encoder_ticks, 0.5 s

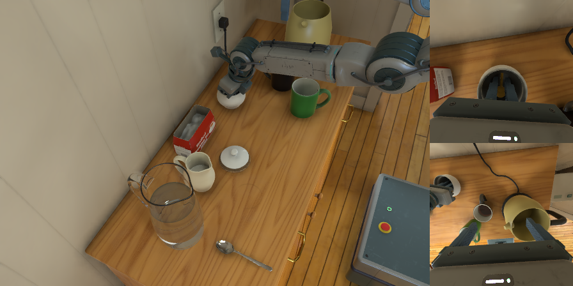R joints 43 -17 71 -14 -115 6, 689 -77 1056, 0 0 -100, 0 -100 0, 110. L joints 46 -7 31 -1 -58 -10, 797 139 843, 33 -9 -94, -25 -97 0, 14. Torso joints 904. Camera 416 841 1612, 34 -52 -78, -89 -46 -8
2539,1850,2857,1889,741,2118,110,2575,1974,2403,2037,1390,1934,14,904

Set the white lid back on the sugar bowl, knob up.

2539,1850,2857,1889,741,2118,110,2539,1970,2622,2028,1200,1931,44,904
